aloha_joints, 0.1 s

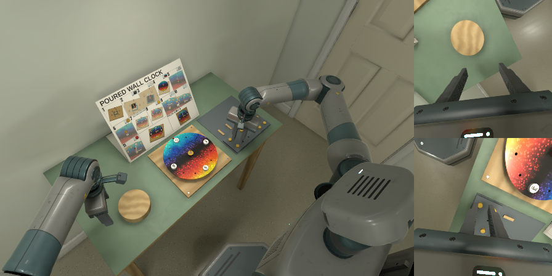R joints 80 59 -81 124 -94 93 -41, 493 -304 66, 0 0 -100, 97 25 0, 25. L joints 106 49 -102 106 -80 87 -61, 585 285 156, 0 0 -100, -90 44 0, 80. Torso joints 647. Base. Camera 198 318 980, 35 -47 -81, -73 -68 8
[1.851, 0.863, -1.784, 1.851, -1.398, 1.519, -1.058, 0.63, 1.390, 1.038, -1.411, 2.163, -1.647, 1.621, -0.709, 0.20, 0.647, 0.000, 0.000, 0.000]

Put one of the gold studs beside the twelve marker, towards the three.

[1.850, 0.862, -1.785, 1.850, -1.399, 1.519, -1.058, 0.63, 1.348, 1.071, -1.422, 2.160, -1.687, 1.587, -0.709, 0.20, 0.647, 0.000, 0.000, 0.000]
